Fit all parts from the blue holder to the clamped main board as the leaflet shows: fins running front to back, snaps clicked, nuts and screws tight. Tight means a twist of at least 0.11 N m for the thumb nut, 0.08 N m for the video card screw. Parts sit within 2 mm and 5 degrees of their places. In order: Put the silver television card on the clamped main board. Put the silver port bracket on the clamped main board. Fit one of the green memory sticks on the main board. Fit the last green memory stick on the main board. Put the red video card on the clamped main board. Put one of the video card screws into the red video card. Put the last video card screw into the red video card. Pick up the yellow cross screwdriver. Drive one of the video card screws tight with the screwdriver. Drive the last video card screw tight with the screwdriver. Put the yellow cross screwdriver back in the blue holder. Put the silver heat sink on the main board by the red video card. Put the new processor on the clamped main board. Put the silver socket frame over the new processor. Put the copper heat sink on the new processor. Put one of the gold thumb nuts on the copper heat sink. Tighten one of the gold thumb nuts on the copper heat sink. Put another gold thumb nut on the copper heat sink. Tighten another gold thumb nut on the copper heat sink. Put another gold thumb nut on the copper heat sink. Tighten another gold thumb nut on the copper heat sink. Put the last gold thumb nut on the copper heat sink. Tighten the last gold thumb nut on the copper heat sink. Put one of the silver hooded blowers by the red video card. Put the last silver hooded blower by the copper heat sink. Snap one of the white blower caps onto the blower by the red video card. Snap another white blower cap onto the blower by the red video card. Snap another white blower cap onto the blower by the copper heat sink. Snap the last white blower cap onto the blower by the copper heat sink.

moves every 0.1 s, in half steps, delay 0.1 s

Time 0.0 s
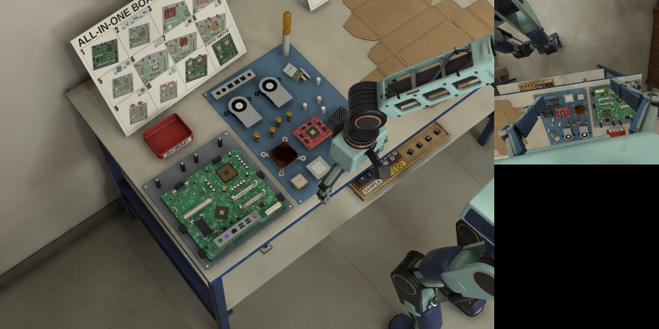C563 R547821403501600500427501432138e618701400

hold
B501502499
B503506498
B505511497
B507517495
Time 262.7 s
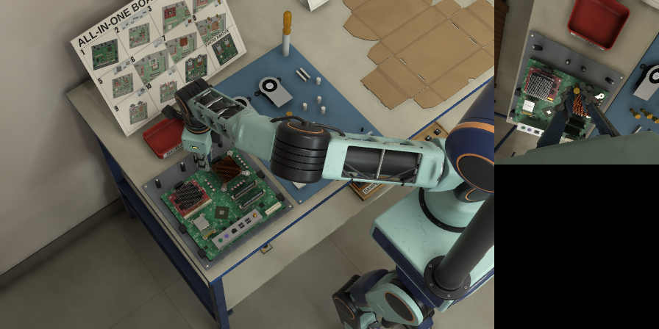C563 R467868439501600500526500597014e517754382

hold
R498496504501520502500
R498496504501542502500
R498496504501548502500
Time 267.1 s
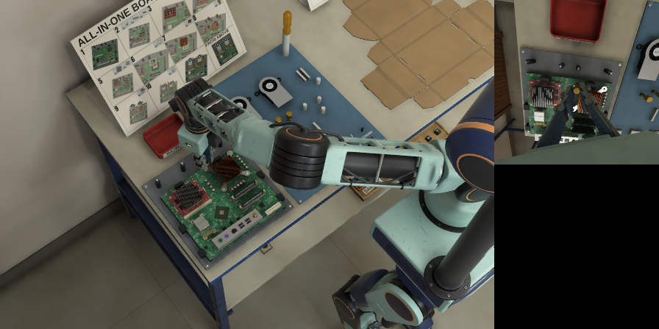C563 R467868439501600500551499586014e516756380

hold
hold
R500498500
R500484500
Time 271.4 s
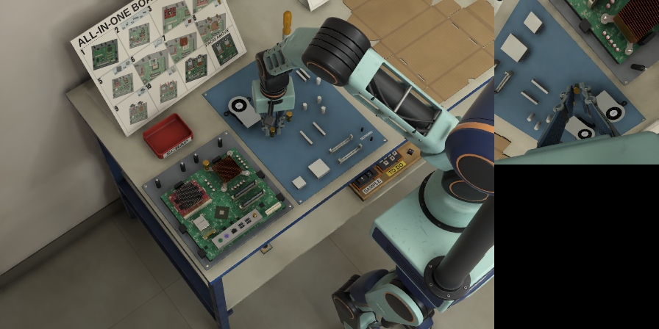C563 R509875466501600499401501487014e532735420

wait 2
R500482500
R500460500
R499432498500498500500
R499418498499494498500
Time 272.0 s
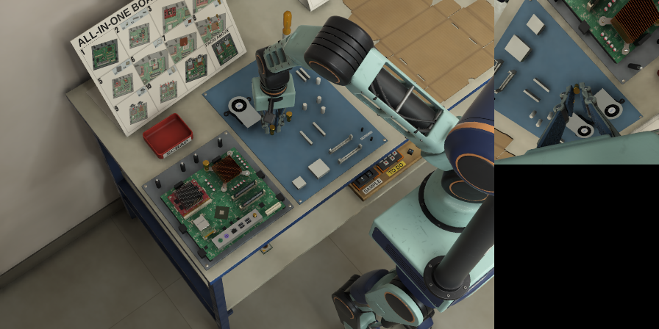C563 R509871466501600500401500487014e534732418

R497430492499476498500
R494452489500454500500
R491476482500432500500
R490492480499420498500
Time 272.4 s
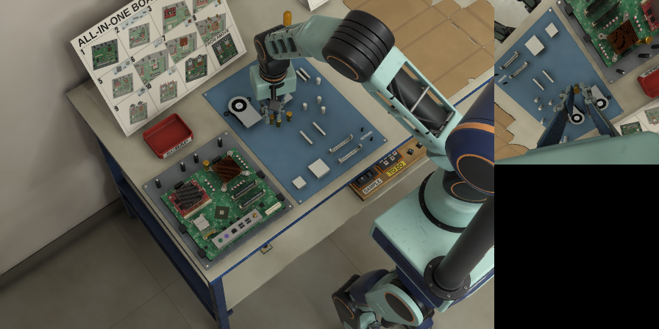C563 R508857465501600500405500468014e540723414

R489500479502414499500e509492505
R486500478500412500500e509492505
R489500476500412500500
R489500479500414500500
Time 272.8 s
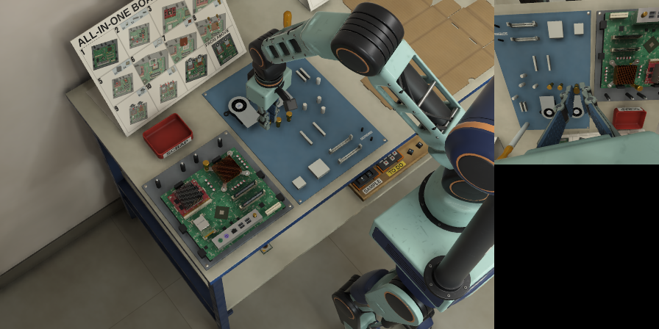C563 R506856460501600500443501418014e543721415

R489500479500414500500
R489500476500412500500
R489500476500414500500
R489500479500414500500
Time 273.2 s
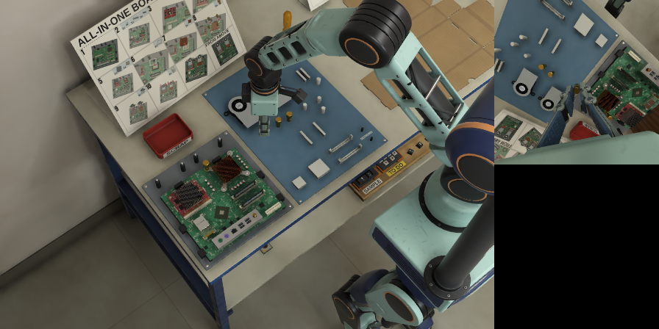C563 R503856455501600501507501400014e547719418

R489500479498414501500
R487500477498412501500
R489498476498412501500e509498511
R489498476500414500500e507500510
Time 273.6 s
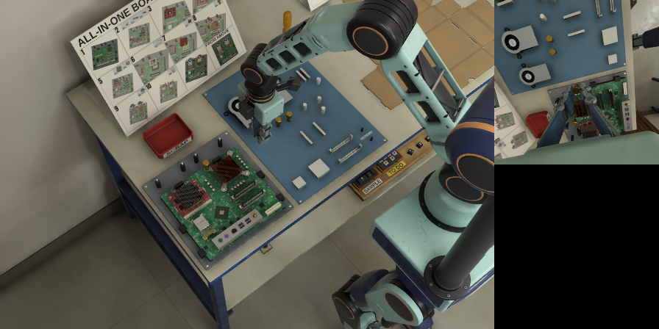C563 R501856450500600500568500426014e550719422

R489500476501412502500e509502515
R489500479500412500500e509502518
R489500479498412501500e507504520
R489500479498414501500e506504518
